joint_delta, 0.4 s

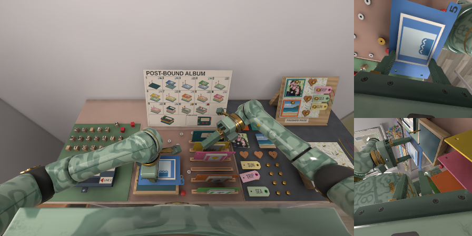R joints 30 32 -41 82 146 -109 30, 343 -105 974, -47 81 -34, 17 -30 -94, 26. L joints 31 26 -68 120 85 -132 34, 274 84 913, 0 1 -100, -100 0 0, 75. Torso joints 445. Base. Head 0 54. Camera 107 0 1473, 58 0 -81, 0 -100 0

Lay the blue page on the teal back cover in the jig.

L496509502502498506492485 B500500500 E501500
